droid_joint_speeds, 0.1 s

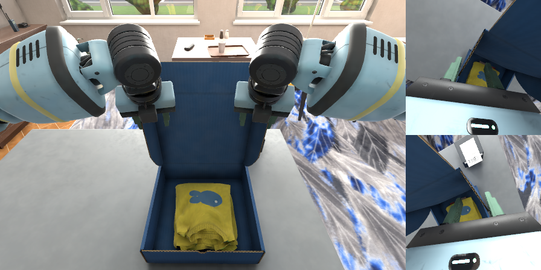R joints 113 30 -82 101 71 -96 80, 551 -132 308, 40 -9 -91, -20 -98 1, 52. L joints 111 28 -79 100 69 -98 80, 551 123 307, 40 8 -91, 21 -98 0, 52. Torso joints 464. Base. Head 0 41. Camera 161 0 609, 75 0 -66, 0 -100 0

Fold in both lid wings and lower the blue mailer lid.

[-0.03, 0.14, 0.04, 0.08, 0.03, 0.14, -0.41, 0.51, -0.02, 0.13, 0.04, 0.10, 0.04, 0.11, -0.34, 0.51, 0.000, 0.000, 0.000, 0.00, 0.00, 0.00]
